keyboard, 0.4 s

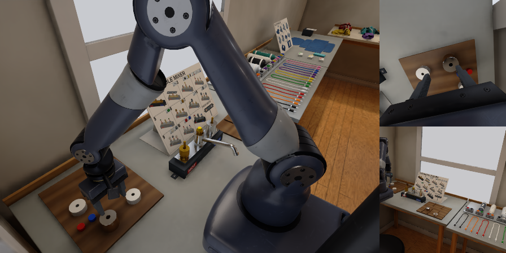R -208 546 346, 0 100 0, -59 0 -81, 65. Base. Camera 655, 2 61 79, 100 -3 0

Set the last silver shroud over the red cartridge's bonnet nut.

> a15 f24 s17
